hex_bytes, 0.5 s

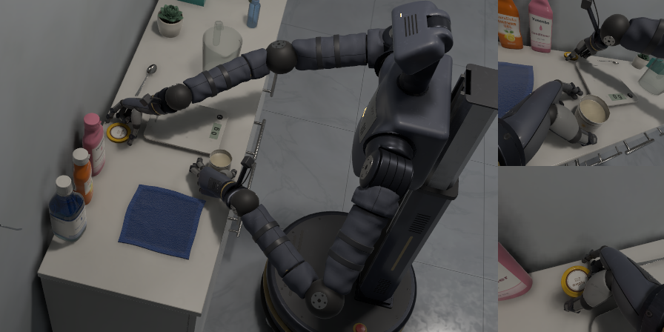R -172 1619 1313, -42 82 -40, -69 0 73, 60, tips 16 -5 124, 16 97 125, 7 44 74, -10 40 66, -22 39 59. L 109 1609 1197, 16 60 78, 98 1 -21, 84, tips 15 3 124, 24 -97 126, 6 -96 125, -10 -41 66, -22 -39 60. Camera 1632, 10 79 60, 99 -12 0

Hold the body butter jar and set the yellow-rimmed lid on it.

8017FF8018008008008C37FB8988077F27748098008008008008008008008008007FF8007FF8008008005EF7FF7598078008938088008AD800800800800800800800
